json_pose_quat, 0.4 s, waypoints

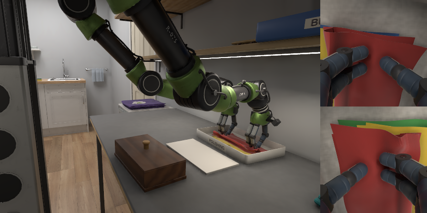R 716 -71 831, -9 0 -100, -100 3 9, 14, tips 0 -16 145, 12 15 147, -12 15 147. L 721 102 831, -9 0 -100, 100 0 -9, 14, tips 0 16 145, 12 -15 147, -12 -15 147. Base. Camera 6 -589 1147, 44 88 -20, 90 -45 1
{"right": {"position": [0.716, -0.071, 0.831], "rotation": [0.032, 0.695, -0.718, -0.033], "gripper": 0.014, "thumb": [0.000, -0.016, 0.145], "index": [0.012, 0.015, 0.147], "middle": [-0.012, 0.015, 0.147]}, "left": {"position": [0.721, 0.102, 0.831], "rotation": [0.032, -0.706, -0.707, 0.029], "gripper": 0.014, "thumb": [0.000, 0.016, 0.145], "index": [0.012, -0.015, 0.147], "middle": [-0.012, -0.015, 0.147]}, "base": [0.000, 0.000, 0.000]}

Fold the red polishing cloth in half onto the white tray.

{"right": {"position": [0.715, -0.070, 0.826], "thumb": [0.000, -0.016, 0.146], "index": [0.012, 0.015, 0.146], "middle": [-0.012, 0.015, 0.146]}, "left": {"position": [0.721, 0.102, 0.828], "thumb": [0.000, 0.016, 0.146]}}
